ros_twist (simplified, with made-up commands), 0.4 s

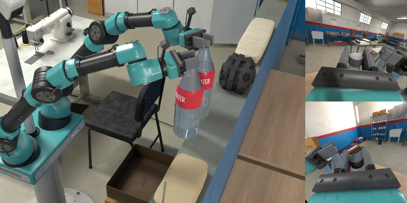R 815 -26 1518, 79 59 18, 60 -80 0, 33. L 822 103 1521, 83 -50 25, -52 -85 1, 33. Camera 1095 -1089 2185, -29 73 -62, 92 39 2

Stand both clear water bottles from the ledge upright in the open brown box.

right_twist: {linear: {x: -0.226, y: 0.009, z: -0.032}, angular: {x: -0.01, y: -0.01, z: 0.40}}
right_gripper: {position: 0.027}
left_twist: {linear: {x: -0.229, y: 0.018, z: -0.026}, angular: {x: 0.01, y: -0.02, z: -0.19}}
left_gripper: {position: 0.027}
